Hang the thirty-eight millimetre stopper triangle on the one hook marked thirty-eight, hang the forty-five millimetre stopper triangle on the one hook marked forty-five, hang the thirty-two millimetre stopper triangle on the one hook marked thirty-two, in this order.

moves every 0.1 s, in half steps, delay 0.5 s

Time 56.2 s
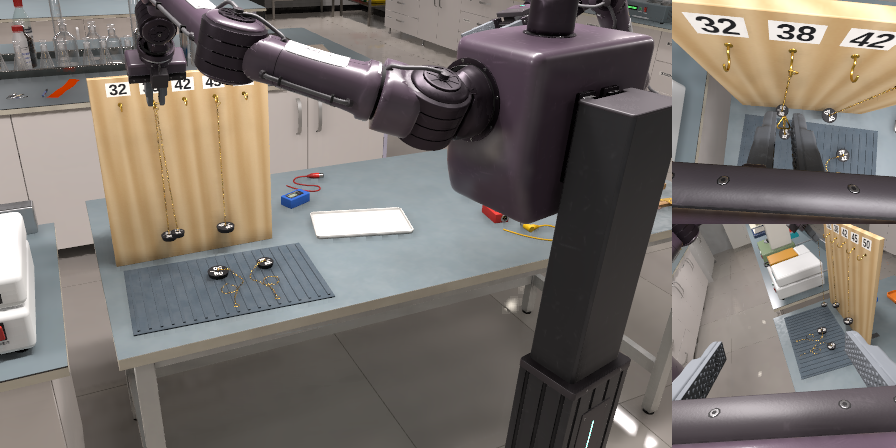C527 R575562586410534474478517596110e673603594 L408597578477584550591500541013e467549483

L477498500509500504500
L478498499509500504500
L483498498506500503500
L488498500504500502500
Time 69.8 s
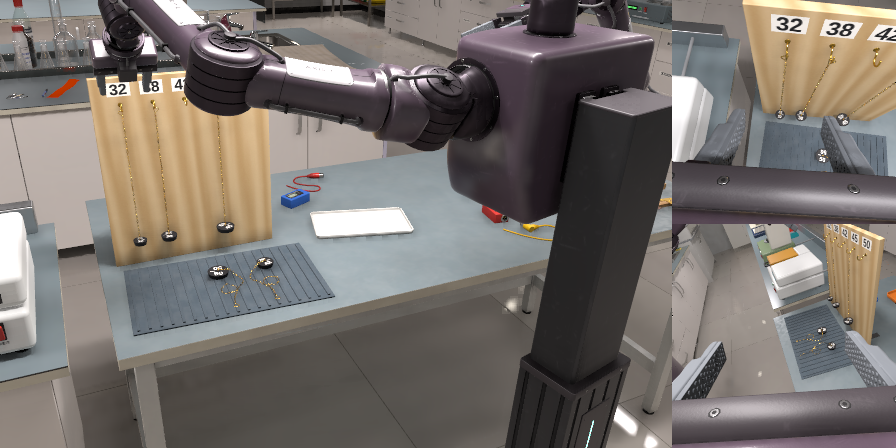C527 R574562586410534474478517596110e673603594 L401585557472574561591500541069e468553460

hold
hold
hold
hold
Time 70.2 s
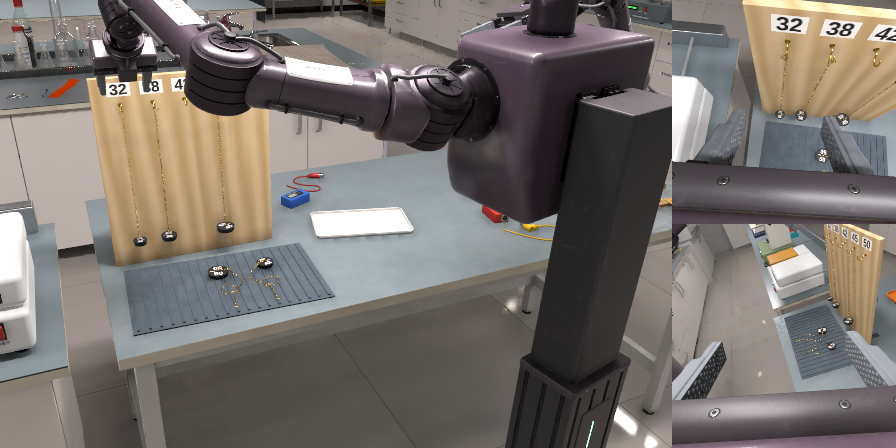C527 R575562585410534474478517596110e673603594 L401585557472574561591500541069e468553460

hold
hold
hold
hold
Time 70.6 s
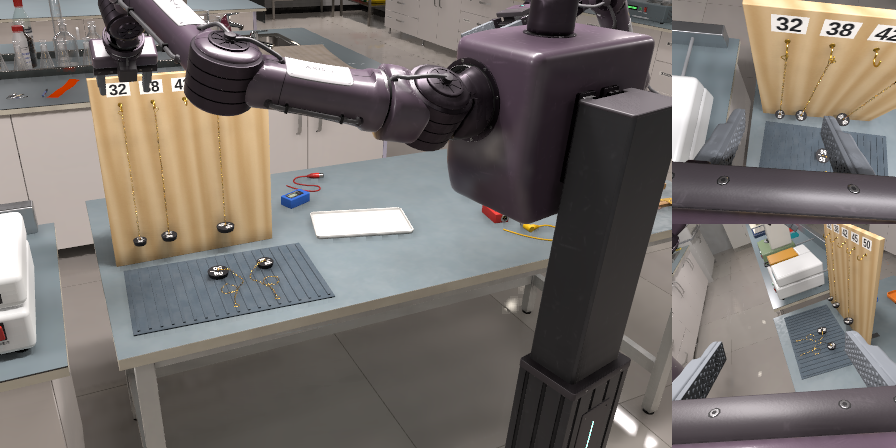C527 R575562585410534474478517596110e673603594 L401585557472574561591500541069e468553460

hold
hold
hold
hold
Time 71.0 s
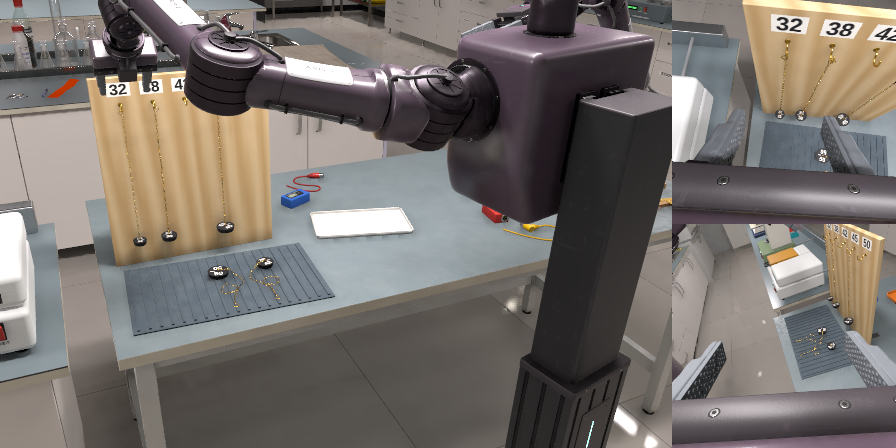C527 R575562585410534474478517596110e673603594 L401585557472574561591500541069e468553460

hold
hold
hold
hold
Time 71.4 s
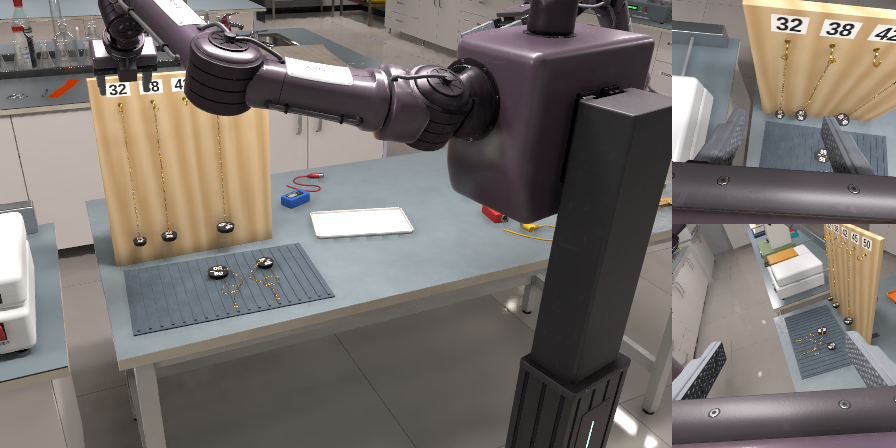C527 R575562585410534474478517596110e673603594 L401585557472574561591500541069e468553460

hold
hold
hold
hold
